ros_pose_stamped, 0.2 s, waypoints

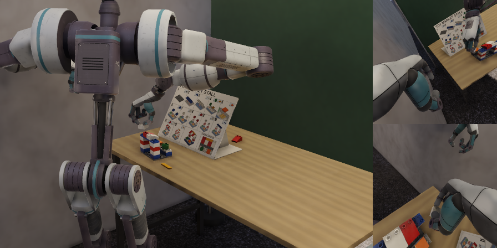R 473 0 122, -13 2 -99, 32 95 -3, 8, tips 25 37 133, 27 76 136, 9 56 78. L 560 315 241, -11 -6 -99, -68 73 3, 23, tips 24 -28 133, 25 -88 135, 8 -55 93. Base. Camera -1552 -538 826, 94 15 -32, 16 -99 0
right_pose: {position: {x: 0.4726, y: -0.0002, z: 0.1217}, orientation: {x: -0.163, y: -0.984, z: 0.002, w: 0.068}}
right_gripper: {position: 0.0085}
right_thumb: {thumb_x: 0.0245, thumb_y: 0.0372, thumb_z: 0.1335}
right_index: {index_x: 0.0271, index_y: 0.0764, index_z: 0.1356}
right_middle: {middle_x: 0.0088, middle_y: 0.0557, middle_z: 0.0783}
left_pose: {position: {x: 0.5602, y: 0.3148, z: 0.2409}, orientation: {x: 0.365, y: -0.929, z: 0.008, w: 0.063}}
left_gripper: {position: 0.0232}
left_thumb: {thumb_x: 0.0243, thumb_y: -0.0279, thumb_z: 0.1329}
left_index: {index_x: 0.0249, index_y: -0.0884, index_z: 0.1353}
left_middle: {middle_x: 0.0084, middle_y: -0.0548, middle_z: 0.0928}
base: {forward: 0.0000, left: 0.0000, turn_left: 0.000}

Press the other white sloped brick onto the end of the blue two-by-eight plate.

right_pose: {position: {x: 0.4601, y: -0.0032, z: 0.1256}, orientation: {x: -0.244, y: -0.968, z: -0.004, w: 0.065}}
right_gripper: {position: 0.0000}
right_thumb: {thumb_x: 0.0253, thumb_y: 0.0471, thumb_z: 0.1292}
right_index: {index_x: 0.0285, index_y: 0.0670, index_z: 0.1313}
right_middle: {middle_x: 0.0088, middle_y: 0.0553, middle_z: 0.0790}
left_pose: {position: {x: 0.5602, y: 0.3147, z: 0.2410}, orientation: {x: 0.365, y: -0.929, z: 0.007, w: 0.063}}
left_gripper: {position: 0.0234}
left_index: {index_x: 0.0247, index_y: -0.0884, index_z: 0.1352}
left_middle: {middle_x: 0.0084, middle_y: -0.0546, middle_z: 0.0924}
base: {forward: 0.0002, left: -0.0001, turn_left: 0.000}
